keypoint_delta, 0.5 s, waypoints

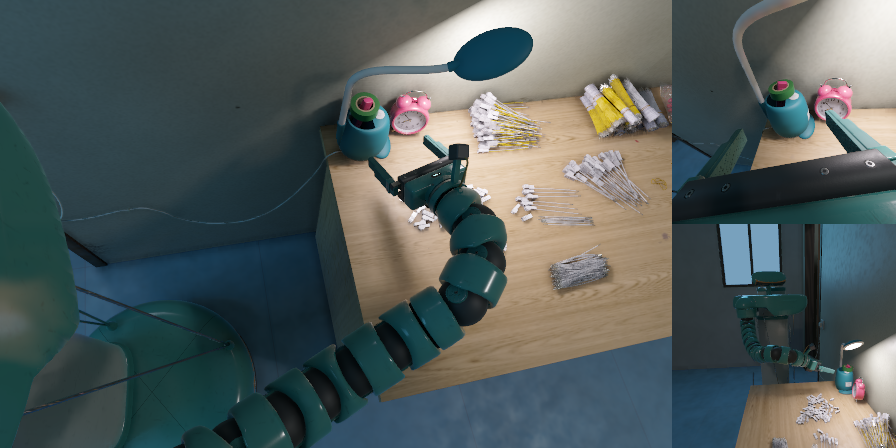R 193 692 424, -40 40 82, 90 -1 45, 110. Camera 842, 9 92 37, 100 -10 0

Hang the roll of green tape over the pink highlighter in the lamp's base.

R500500502499498499499500499
